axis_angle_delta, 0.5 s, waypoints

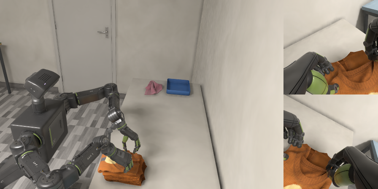R 500 -94 899, -1 24 -97, 100 1 -1, 0, tips 16 48 120, 21 56 124, 4 57 124, -12 55 121, -28 56 109. L 509 31 893, -1 -24 -97, -100 -1 1, 33, tips 15 -23 125, 21 -71 125, 4 -71 125, -12 -71 122, -28 -74 110. Base. Camera 671 -1021 1827, -9 88 -47, 99 12 4

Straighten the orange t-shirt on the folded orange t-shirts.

right position: 0.0 -0.1 0.2; rotation: -0.69 0.73 0.01 0.8; thumb: 0.1 0.6 -0.3; index: -0.1 -0.6 -0.2; middle: 0.0 -0.2 -0.1; ring: 0.0 0.1 0.0; little: 0.0 0.0 0.0
left position: 0.6 0.1 0.0; rotation: -0.08 0.56 -0.82 0.3; gripper: 4.5; thumb: 0.0 0.6 0.0; index: 0.0 -0.6 0.0; middle: 0.0 -0.6 0.0; ring: 0.0 -0.6 0.0; little: 0.0 -0.6 0.0
base: 0.0 0.0 0.0
